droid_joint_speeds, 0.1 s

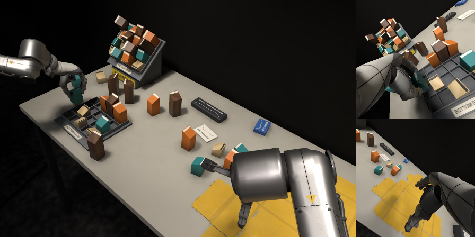R joints 40 95 -20 115 -96 73 -144, 523 -379 264, 0 0 -100, 100 0 0, 104, tips 9 -10 133, 25 112 135, 6 113 135, -11 113 131. L joints 67 87 -81 112 61 -41 51, 656 418 113, 1 -1 -100, -99 11 -1, 32, tips 15 -26 134, 26 -74 135, 7 -74 135, -11 -47 60. Torso joints 651. Base. Camera 97 -459 830, 63 43 -65, 60 -80 5

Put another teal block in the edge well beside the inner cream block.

[0.00, 0.00, 0.00, 0.00, 0.00, 0.00, 0.00, 0.00, 0.000, 0.000, 0.000, 0.000, 0.000, 0.000, 0.000, 0.000, 0.000, 0.000, 0.000, 0.000, 0.01, -0.04, -0.01, 0.04, -0.09, -0.11, 0.06, 0.84, 0.000, 0.000, 0.000, 0.000, 0.000, 0.000, 0.000, 0.000, 0.000, 0.000, 0.000, 0.000, 0.000, 0.000, 0.000, 0.00]
